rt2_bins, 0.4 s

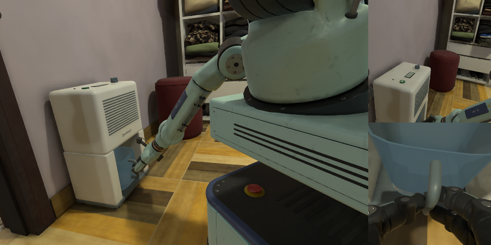R 705 294 120, 58 42 -70, 67 -73 12, 2, tips 0 -16 176, 15 7 178, -15 11 177. L 356 498 712, 88 -48 -7, -46 -87 16, 152, tips 0 92 177, 15 -91 178, -15 -91 178. Camera -120 468 579, 84 -44 -30, -48 -87 -7

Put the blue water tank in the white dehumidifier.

0 136 135 124 128 128 128 255 128 128 128 128 128 128 128 128 128 128 128 128 128 128 128 0 128 128 128 128 128 128 128 128 128
